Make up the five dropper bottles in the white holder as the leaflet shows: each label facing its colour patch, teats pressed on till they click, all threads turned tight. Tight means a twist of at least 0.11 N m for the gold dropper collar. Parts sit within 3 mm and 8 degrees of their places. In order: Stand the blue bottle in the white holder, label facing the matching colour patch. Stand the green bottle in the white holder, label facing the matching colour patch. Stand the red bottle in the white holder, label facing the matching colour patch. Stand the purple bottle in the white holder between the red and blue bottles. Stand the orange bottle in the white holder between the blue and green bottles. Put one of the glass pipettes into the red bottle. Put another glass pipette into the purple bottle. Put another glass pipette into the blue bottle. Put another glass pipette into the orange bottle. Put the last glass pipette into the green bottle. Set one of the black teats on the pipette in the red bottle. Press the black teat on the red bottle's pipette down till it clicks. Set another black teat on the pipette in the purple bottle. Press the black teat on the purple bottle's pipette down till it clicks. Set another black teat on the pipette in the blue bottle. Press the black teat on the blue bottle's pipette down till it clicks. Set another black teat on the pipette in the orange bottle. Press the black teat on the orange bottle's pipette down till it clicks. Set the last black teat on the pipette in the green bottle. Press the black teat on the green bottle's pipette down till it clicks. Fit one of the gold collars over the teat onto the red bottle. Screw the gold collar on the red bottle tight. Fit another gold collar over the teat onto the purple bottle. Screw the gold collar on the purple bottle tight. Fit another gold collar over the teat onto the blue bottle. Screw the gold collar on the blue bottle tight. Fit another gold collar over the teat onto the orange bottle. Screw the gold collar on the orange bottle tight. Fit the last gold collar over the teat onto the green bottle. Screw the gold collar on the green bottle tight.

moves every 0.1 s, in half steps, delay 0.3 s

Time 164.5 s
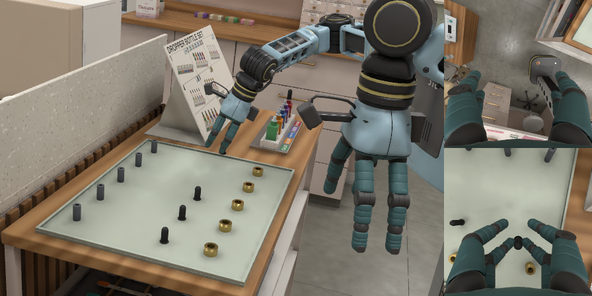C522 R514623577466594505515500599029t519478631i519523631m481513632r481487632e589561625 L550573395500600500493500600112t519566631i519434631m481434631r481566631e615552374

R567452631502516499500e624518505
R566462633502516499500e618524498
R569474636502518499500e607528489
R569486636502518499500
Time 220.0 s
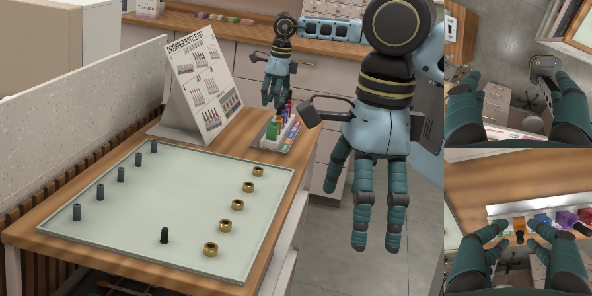C522 R550614640499600500539500592028t518478631i519522631m481523631r481477631e626559627 L550573395500600500493500600112t519566631i519434631m481434631r481566631e615551374

R446496366502484509500e451500508
R447500363501484507500e437498507
R448502365501484507500e427498505
R448504365499484508500
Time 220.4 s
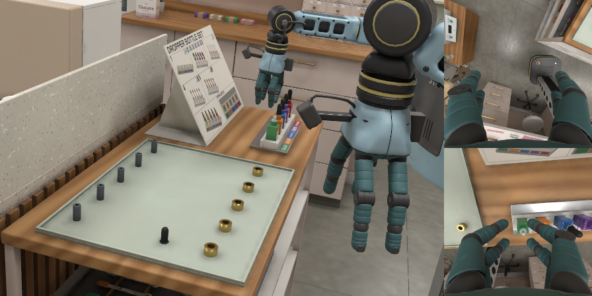C522 R541611621495600502531500595028t518478631i519522631m481523631r481477631e620560628 L550573395500600500493500600112t519566631i519434631m481434631r481566631e615551374

R448506365499482508500
R447508363498482510500
R448512365498482510500
R448512365498482510500
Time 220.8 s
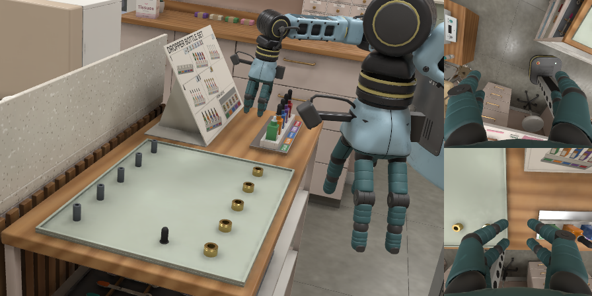C522 R533612602492600503523499597028t518478631i519522631m481523631r481477631e611559628 L550573395500600500493500600112t519566631i519434631m481434631r481566631e615551374

R448514365498482510500e390500472
R448516365498482510500e386500461
R446516366498482510500e386498451
R448516365498482510500e389500440
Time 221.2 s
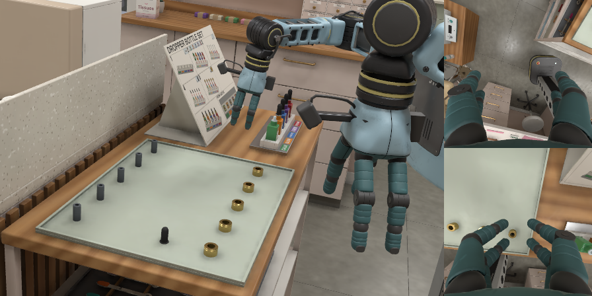C522 R523614578486599501512500599028t518478631i519522631m481523631r481477631e590560625 L550573395500600500493500600112t519566631i519434631m481434631r481566631e615551374

R446514366498482510500
R448514365496482511500
R449516366498482510500
R449516366498482510500
